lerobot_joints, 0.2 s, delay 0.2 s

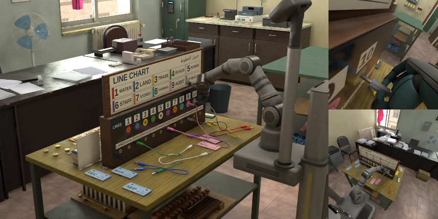R joints 12 33 6 88 125 -47 -56, 592 -165 156, 37 0 -93, 1 -100 0, 2, tips 15 29 89, 15 49 92, 6 38 53. Torso joints 552. Base. Camera -739 1845 942, 59 -74 -32, -79 -62 -1
{"j1.pos": 12.4, "j2.pos": 33.0, "j3.pos": 6.3, "j4.pos": 87.7, "j5.pos": 125.2, "j6.pos": -47.2, "j7.pos": -56.2, "grip.pos": 3, "thumb_x.pos": 15.0, "thumb_y.pos": 28.6, "thumb_z.pos": 89.4, "index_x.pos": 15.2, "index_y.pos": 48.9, "index_z.pos": 91.6, "middle_x.pos": 5.7, "middle_y.pos": 37.6, "middle_z.pos": 52.8, "t1.pos": 552.2, "forward.pos": 0.0, "left.pos": 0.0, "turn_left.pos": 0.0}

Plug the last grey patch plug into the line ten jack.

{"j1.pos": 12.1, "j2.pos": 37.2, "j3.pos": 6.8, "j4.pos": 81.4, "j5.pos": 125.5, "j6.pos": -48.6, "j7.pos": -57.3, "grip.pos": 0, "thumb_x.pos": 19.3, "thumb_y.pos": 52.7, "thumb_z.pos": 73.3, "index_x.pos": 22.4, "index_y.pos": 23.9, "index_z.pos": 69.7, "middle_x.pos": 5.7, "middle_y.pos": 37.1, "middle_z.pos": 53.4, "t1.pos": 552.2, "forward.pos": 0.0, "left.pos": 0.0, "turn_left.pos": 0.0}
